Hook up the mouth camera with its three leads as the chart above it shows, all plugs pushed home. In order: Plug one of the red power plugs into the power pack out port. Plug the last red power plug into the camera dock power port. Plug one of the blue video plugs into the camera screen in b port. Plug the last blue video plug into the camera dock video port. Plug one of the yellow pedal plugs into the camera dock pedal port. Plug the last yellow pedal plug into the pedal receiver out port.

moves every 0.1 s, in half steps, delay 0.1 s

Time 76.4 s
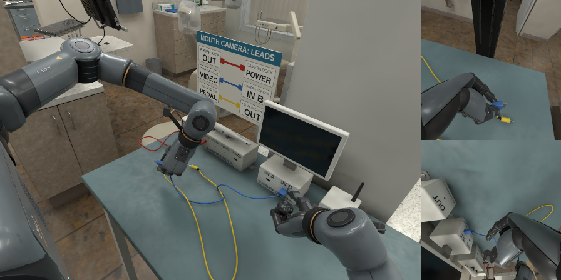C536 R552620353494511599469594488010t516528623i525566625m506544575r487540566e534570228 L469632395461571558526448581000t521467624i524446625m506457566r487460558e420557410

L524498502515548483500
L521498501514548482500
L520498503513546480500
L521498504511548479500e484474499
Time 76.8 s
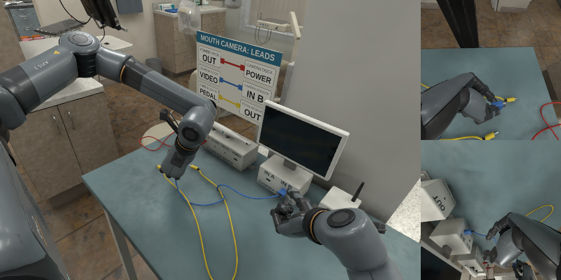C536 R552620353494511599468594488010t516528623i525566625m506544575r487540566e534570228 L476631396494567574545436562000t521467624i524446625m506457566r487460558e422552408

L522500506508548478500
L522500506507546477500
L523500507506546475500
L525500509504546476500
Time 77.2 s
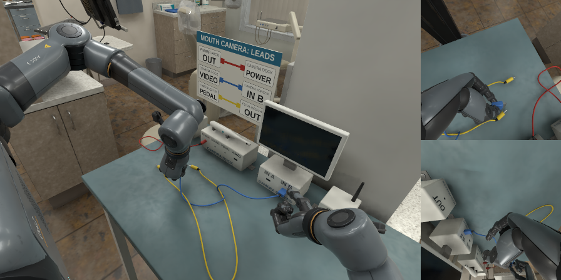C536 R552620353494511599468594488010t516528623i525566625m506544575r487540566e534570228 L482631397533560573551424540000t521467624i524446625m506457566r487460558e417548409

L525502509503544475500
L526502510502544473500
L527502512499544473500
L530502512498544471500
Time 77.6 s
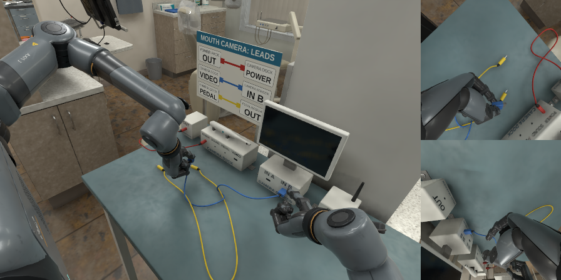C536 R552620353494511599468594488010t516528623i525566625m506544575r487540566e534570228 L489631398566548557545413521000t521467624i524446625m506457566r487460558e406547411

L534504514494544469500e442506504
L537504515492542471500
L542504515492542471500
L545504516490540470500
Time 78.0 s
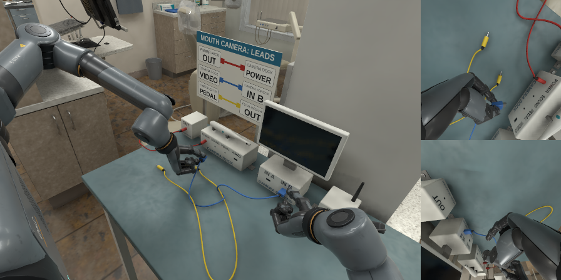C536 R552620353494511599468594488010t516528623i525566625m506544575r487540566e534570228 L498632400590533529530405513000t521467624i524446625m506457566r487460558e395549412

L542504515489534476500
L542502515491528479500
L545502516493522481500
L549510518492518483500
